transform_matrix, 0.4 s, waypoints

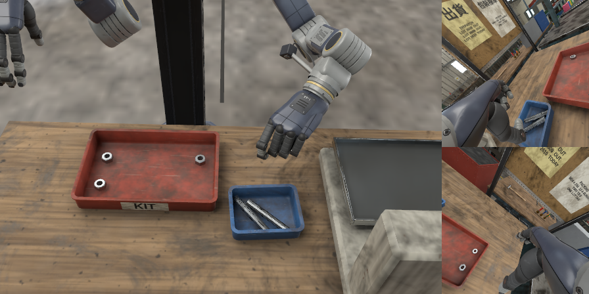R 561 -189 314, 0 0 -100, 100 0 0, 96, tips 15 -12 123, 21 106 124, 4 106 125, -13 107 122, -28 104 102. L 634 256 153, 25 -22 -94, -71 62 -34, 30, tips 16 -16 107, 16 -78 108, 7 -43 74, -10 -40 66, -22 -39 60. Camera 1160 158 756, -67 0 -74, -2 100 1
right matrix: 0.000 1.000 -0.002 0.561 1.000 0.000 -0.003 -0.189 -0.003 -0.002 -1.000 0.314; gripper: 0.096; thumb: 0.015 -0.012 0.123; index: 0.021 0.106 0.124; middle: 0.004 0.106 0.125; ring: -0.013 0.107 0.122; little: -0.028 0.104 0.102
left matrix: -0.662 -0.705 0.253 0.634 -0.749 0.623 -0.224 0.256 0.000 -0.338 -0.941 0.153; gripper: 0.030; thumb: 0.016 -0.016 0.107; index: 0.016 -0.078 0.108; middle: 0.007 -0.043 0.074; ring: -0.010 -0.040 0.066; little: -0.022 -0.039 0.060

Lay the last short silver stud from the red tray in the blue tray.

done
